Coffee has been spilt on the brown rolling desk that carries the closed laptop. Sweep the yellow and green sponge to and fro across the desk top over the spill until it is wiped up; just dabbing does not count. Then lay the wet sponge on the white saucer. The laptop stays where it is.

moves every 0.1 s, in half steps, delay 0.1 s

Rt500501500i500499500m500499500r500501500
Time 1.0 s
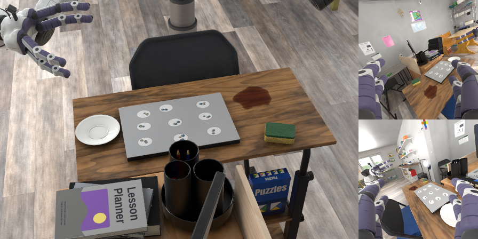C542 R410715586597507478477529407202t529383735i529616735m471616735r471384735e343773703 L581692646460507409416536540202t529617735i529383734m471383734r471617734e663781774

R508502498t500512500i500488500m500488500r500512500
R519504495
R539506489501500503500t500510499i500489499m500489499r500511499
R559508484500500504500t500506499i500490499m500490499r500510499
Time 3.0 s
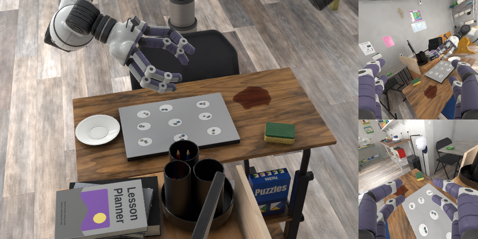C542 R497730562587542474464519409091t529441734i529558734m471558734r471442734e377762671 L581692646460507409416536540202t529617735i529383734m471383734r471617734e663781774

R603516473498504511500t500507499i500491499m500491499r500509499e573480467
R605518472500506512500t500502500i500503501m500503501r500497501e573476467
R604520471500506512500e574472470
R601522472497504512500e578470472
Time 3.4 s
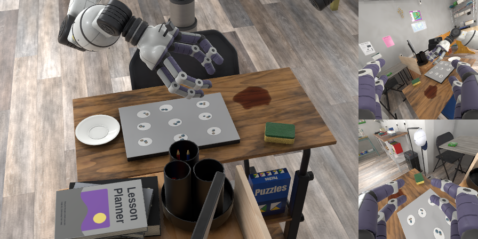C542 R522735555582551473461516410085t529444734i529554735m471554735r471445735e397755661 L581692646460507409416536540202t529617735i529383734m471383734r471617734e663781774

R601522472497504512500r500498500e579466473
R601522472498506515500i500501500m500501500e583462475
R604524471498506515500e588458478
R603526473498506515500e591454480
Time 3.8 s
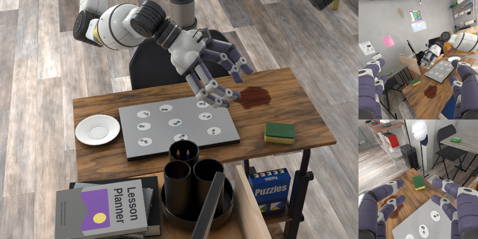C542 R541740549577558472458512410087t529444734i529556735m471556735r471443735e411748657 L581692646460507409416536540202t529617735i529383734m471383734r471617734e663781774

R598530473498506515500e591452485
R598534473499506518500e595446490
R598538473498506520500e602440494
R588542474498508520500e599440502
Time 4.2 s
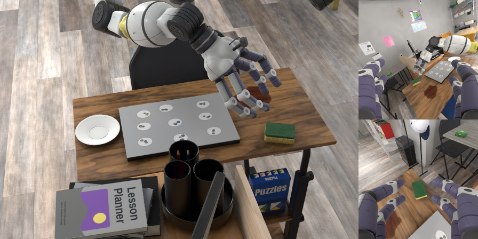C542 R562747543569567472456507410088t529443734i529556735m471556735r471443735e432736653 L581692646460507409416536540202t529617735i529383734m471383734r471617734e663781773

R569542479497508517500e588448504
R553542483496506514500
R531534488496506511500
R514522492
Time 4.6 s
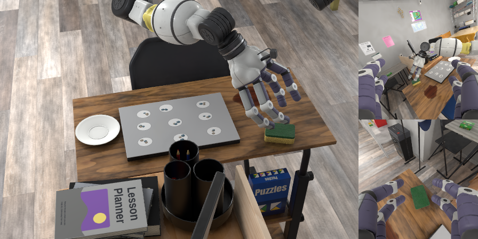C542 R575756539560574470454502411088t529443734i529556735m471556735r471443735e452723654 L581692646460507409416536540202t529617735i529383734m471383734r471617734e663781774

R504512498498502503500
R501506498
hold
hold
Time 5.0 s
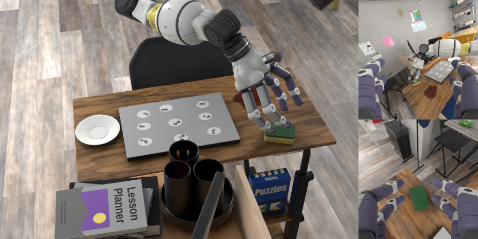C542 R576759538558575469453500412088t529443734i529556735m471556735r471443735e455721654 L581692646460507409416536540202t529617735i529383734m471383734r471617734e663781774

hold
R501508498
R502518497
R505532496
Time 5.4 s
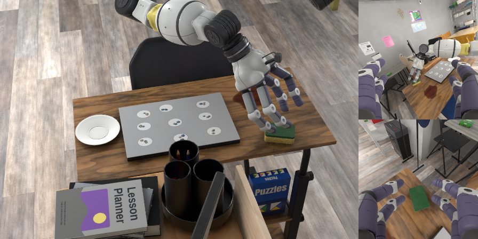C542 R577760538558575468452500412088t529443734i529556735m471556735r471443735e455721654 L581692646460507409416536540202t529617735i529383734m471383734r471617734e663781774

R508540495
R509542493
R508538495
R505532496
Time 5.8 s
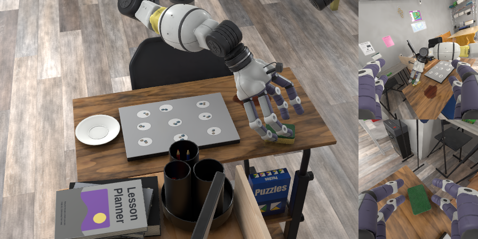C542 R578768537558575469453500412088t529443734i529556735m471556735r471443735e458722656 L581692646460507409416536540202t529617735i529383734m471383734r471617734e663781774

R504524498
R503512499
hold
R500498500
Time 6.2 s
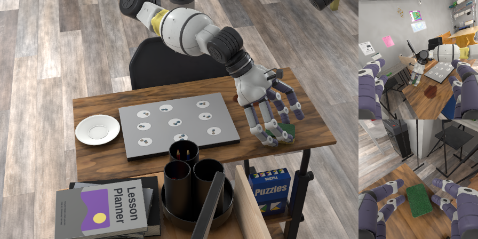C542 R579772537558575469452500412088t529443734i529556735m471556735r471443735e459723656 L581692646460507409416536540202t529617735i529383734m471383734r471617734e663781774

hold
Rt500506500i500494500m500494500r500506500
Rt500512500i500488500m500488500r500512500
Rt500512500i500488500m500488500r500512500
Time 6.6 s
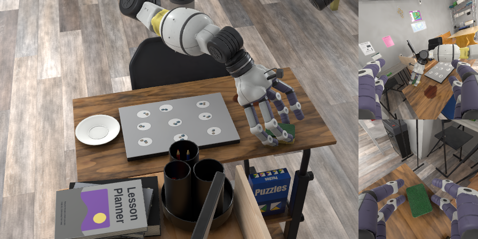C542 R579772537558575468452500412082t529447734i529554735m471554735r471446735e459723656 L581692646460507409416536540202t529617735i529383734m471383734r471617734e663781774

Rt500512500i500487500m500487500r500512500
Rt500511500i500488500m500488500r500512500
Rt500505499i500492498m500491498r500509498
Rt500503500i500495499m500494499r500506499
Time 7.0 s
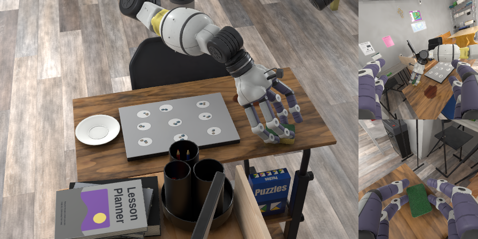C542 R579772537558575468452500412050t529463734i529538735m471541736r471458735e459723656 L581692646460507409416536540202t529617735i529383734m471383734r471617734e663781774

Rt500505499i500492498m500490497r500510497
Rt500513497i500483496m500480495r500520495
Rt500502500i500497500m500493499r500507499
Rt500507498i500490497m500485496r500516496
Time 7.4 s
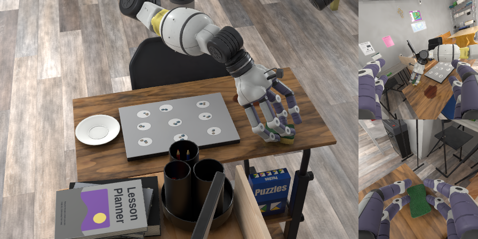C542 R579772537558575468452500412028t529471732i529525732m471533733r471465734e459723656 L581692646460507409416536540202t529617735i529383734m471383734r471617734e663781774

R500490504t500493502i500510503m500502501r500500501
R498478515500496500500
R494468536501492503500r500499501
R494466557502490504500m500499500e467528497
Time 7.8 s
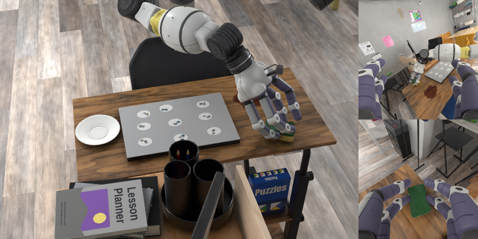C542 R579769539558575469454499411041t529466734i529532734m471538735r471462735e457724656 L581692646460507409416536540202t529617735i529383734m471383734r471617734e663781774

R493472582504488505500m500497500r500504499e461544500
R489488596504484505500i500501500m500496500e455550501
R487504602504482505500m500495499r500506498e456552504
R490516599507482504500m500494499e463546508
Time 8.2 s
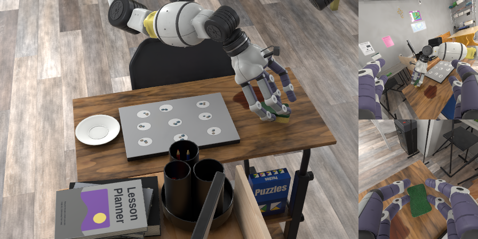C542 R576764557558577474461498408044t529465734i529534734m471539736r471462736e447734656 L581692646460507409416536540202t529617735i529383734m471383734r471617734e663781774

R492530586509484505500m500493498r500507498e473538510
R493538570509486505500m500492498e482532510
R494536545507488504500
R497528524m500492498r500507498
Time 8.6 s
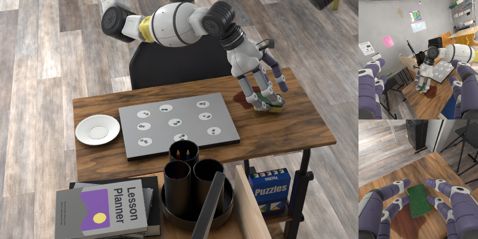C542 R574771576557580481470498405044t529465734i529535734m471537735r471463735e439746659 L581692646460507409416536540202t529617735i529383734m471383734r471617734e663781774

R501516510r500508498
hold
Rm500492498
R499502502r500507499
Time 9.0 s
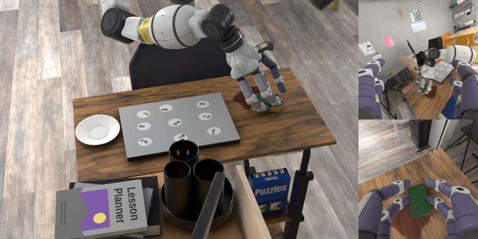C542 R574773577557580483472500404044t529465734i529535734m471536735r471465734e439747659 L581692646460507409416536540202t529617735i529383734m471383734r471617734e663781774

hold
R498502511
R496502526
R492502544m500492498
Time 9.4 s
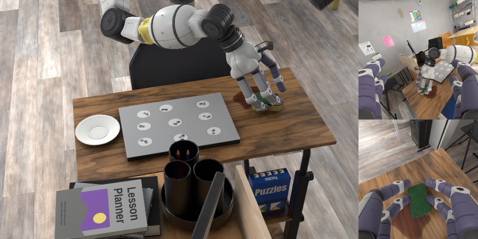C542 R574773578557580483472500404044t529465734i529535734m471536735r471466735e438747659 L581692646460507409416536540202t529617735i529383734m471383734r471617734e663781774

R487504560
R483504574m500491498r500505498
R484504581
R480504576m500491499
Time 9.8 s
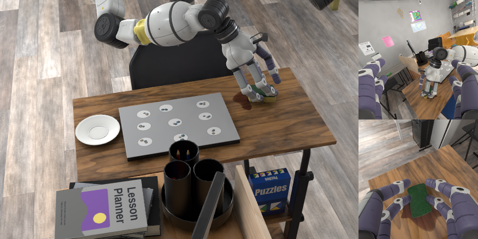C542 R571773594557580481471499404044t529465734i529535734m471535734r471465734e429755662 L581692647460507409416536540202t529617735i529383734m471383734r471617734e663781774

R478504568
R477504549
R480504530
R482506503m500493498
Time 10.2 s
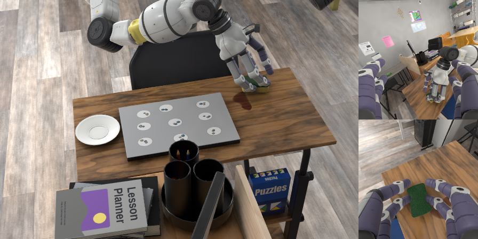C542 R566773605557580481471499404044t529465734i529535734m471534735r471465734e422760663 L581692646460507409416536540202t529617735i529383734m471383734r471617734e663781774

R486504477
R495504450r500506499
R502502431
R508502421m500496499
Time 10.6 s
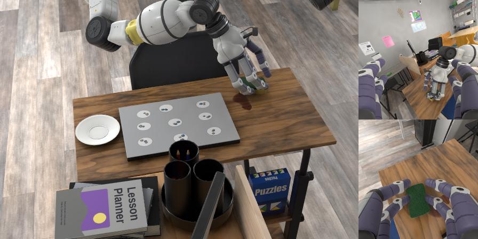C542 R565774598557580484472500404044t529465734i529535734m471532734r471463735e422758662 L581692647460507409416536540202t529617735i529383734m471383734r471617734e663781774

R512500414r500508498
R509502415m500497499r500509498
R506502424m500498499
R497502442
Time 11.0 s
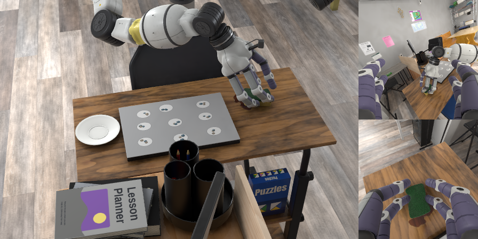C542 R567774581557581486473502404044t529465734i529535734m471533734r471463735e429748658 L581692646460507409416536540202t529617735i529383734m471383734r471617734e663781774

R490500462r500510498
R483502490m500497499
R479502515m500497500
R476504544r500509498
